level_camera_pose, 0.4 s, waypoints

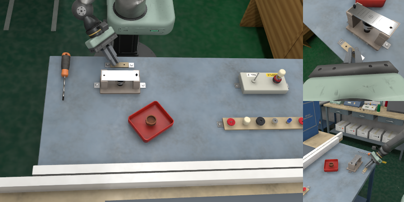R -34 1044 811, 55 68 -48, -66 0 -75, 8. Base. Camera 1067, 9 85 52, 99 -10 0
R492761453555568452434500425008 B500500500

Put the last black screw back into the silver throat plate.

R492760453555568452434500425000
